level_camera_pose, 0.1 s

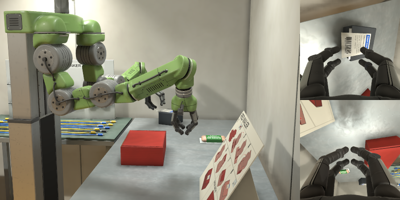R 130 350 1358, 6 94 33, -97 -1 22, 4, tips 18 -10 146, 18 9 147, -18 9 146, -18 -10 147. L 47 422 2220, 45 88 -14, 78 -47 -42, 49, tips 18 33 146, 18 -32 147, -18 -32 146, -18 32 147. Base. Camera 531, 0 17 98, 100 1 0
R533587589506594533403499522004t500500500i500500500m500500500r500500500 L512605805545588486578453458049t500500500i500500500m500500500r500500500 B500500500

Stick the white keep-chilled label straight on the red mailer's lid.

R532587589506594533403499522004t500500501 L513611806547588488578453458049
